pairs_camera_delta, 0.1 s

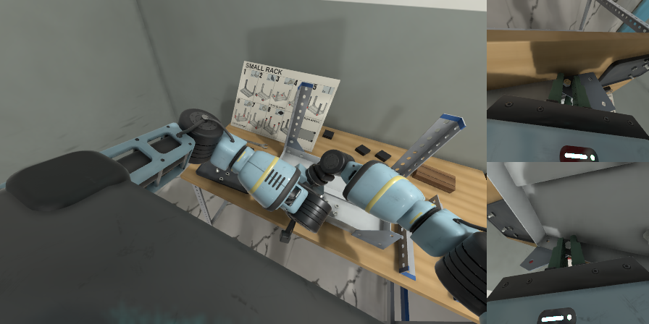R 145 113 633, -56 52 64, 75 65 12, 12. L 127 137 617, -13 11 99, -79 -61 -3, 18. Base. Head 28 49. Camera 576, 0 -66 -75

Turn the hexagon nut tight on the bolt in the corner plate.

R: position x=-1 y=+0 z=+0 rotation rx=-0.1 ry=+0.0 rz=+0.0 grip=-12 | L: position x=-2 y=-1 z=+2 rotation rx=-10.0 ry=+13.5 rz=-11.9 grip=+9 | base forward=+0 left=+0 turn_left=+0.0
